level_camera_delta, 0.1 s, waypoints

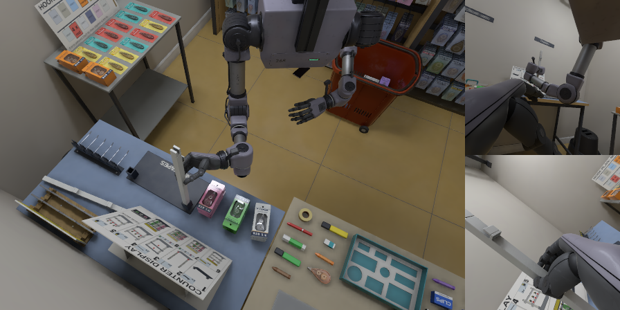R -163 818 363, -55 -6 -83, -83 -9 55, 14, tips 15 32 124, 22 61 125, 5 61 125, -12 61 121, -31 61 109. L 275 1019 798, -88 46 13, 38 50 78, 96, tips 15 12 123, 26 -105 124, 5 -106 125, -16 -106 122, -40 -102 103. Base. Camera 1072, -1 88 48, 100 1 0

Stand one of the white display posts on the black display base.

R491500497501500495486t505536483i498480492m500491496r500495499l500497499 L500499500500500499500 B500500500
